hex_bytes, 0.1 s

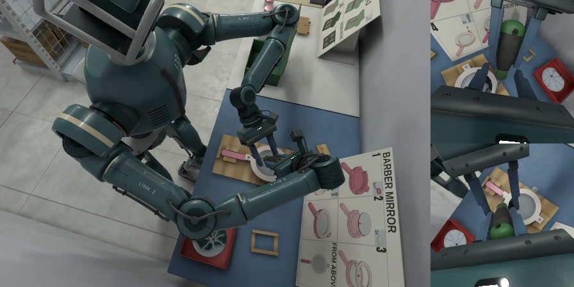R 184 648 269, -31 83 47, 84 1 54, 33. L 171 666 289, 42 64 -65, -84 0 -54, 52. Base. Camera 856, 1 89 45, 100 -1 0

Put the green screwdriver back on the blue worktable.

800800800800800800FF57F4807806800800800861800800800
